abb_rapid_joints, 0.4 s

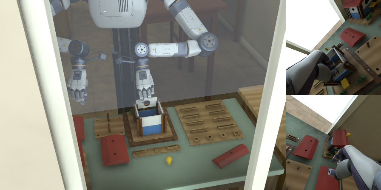R joints 68 38 -87 111 34 -77 78, 548 -108 200, 0 0 -100, 100 0 0, 11, tips 15 28 125, 15 65 125, 6 43 74, -10 40 66, -21 39 59. L joints 36 40 -70 124 10 -93 77, 440 137 132, -1 7 -100, -99 -13 0, 0, tips 19 -38 124, 18 -55 124, 6 -43 74, -10 -40 66, -22 -39 60. Torso joints 831. Base. Camera 1729 257 1066, -81 -8 -57, -6 100 -4
T_ROB_R: MoveAbsJ [68.2,38.5,-86.5,110.9,34.4,-76.9,78.0], vmax, fine, tool0;
T_ROB_R: g_MoveTo 11.2;
T_ROB_R: Set_thumb [15.4,28.1,124.6];
T_ROB_R: Set_index [15.1,65.1,125.4];
T_ROB_R: Set_middle [6.4,43.4,73.7];
T_ROB_R: Set_ring [-9.6,40.1,65.8];
T_ROB_R: Set_little [-21.1,38.5,59.4];
T_ROB_L: MoveAbsJ [35.6,39.7,-69.6,124.0,10.0,-93.3,77.0], vmax, fine, tool0;
T_ROB_L: g_MoveTo 0.0;
T_ROB_L: Set_thumb [18.5,-38.1,124.3];
T_ROB_L: Set_index [17.7,-55.3,124.4];
T_ROB_L: Set_middle [6.2,-43.4,73.9];
T_ROB_L: Set_ring [-9.9,-40.2,65.9];
T_ROB_L: Set_little [-21.7,-38.9,59.9];
Set_torso [830.6];
Set_base [0.0,0.0,0.0];

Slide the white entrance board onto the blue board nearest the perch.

T_ROB_R: MoveAbsJ [68.1,38.5,-86.6,110.8,34.2,-76.7,78.0], vmax, fine, tool0;
T_ROB_R: g_MoveTo 11.0;
T_ROB_R: Set_thumb [15.3,28.2,124.6];
T_ROB_R: Set_index [15.3,64.9,125.4];
T_ROB_R: Set_middle [6.3,43.5,73.4];
T_ROB_R: Set_ring [-9.6,40.1,65.9];
T_ROB_R: Set_little [-20.6,38.6,58.6];
T_ROB_L: MoveAbsJ [34.7,39.7,-71.5,121.6,8.0,-90.4,78.4], vmax, fine, tool0;
T_ROB_L: Set_thumb [19.5,-44.2,121.9];
T_ROB_L: Set_index [18.2,-50.2,122.7];
T_ROB_L: Set_ring [-10.3,-40.0,66.5];
T_ROB_L: Set_little [-21.5,-38.9,60.0];
Set_torso [832.3];
